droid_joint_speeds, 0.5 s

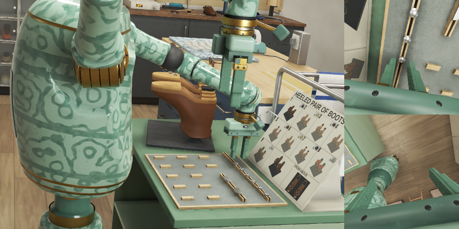R joints 13 130 10 121 164 -100 61, 319 -352 432, 0 0 -100, 0 -100 0, 110. L joints 69 45 -81 77 101 -91 -19, 519 318 58, -1 1 -100, -98 -19 1, 25. Torso joints 367. Base. Camera 84 -1454 702, 11 95 -28, 99 -8 10

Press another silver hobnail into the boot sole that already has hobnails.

[0.00, 0.00, 0.00, 0.00, 0.00, 0.00, 0.00, 0.00, -0.07, -0.05, 0.00, -0.09, -0.08, 0.10, -0.08, 0.77, 0.000, 0.000, 0.000, 0.000]
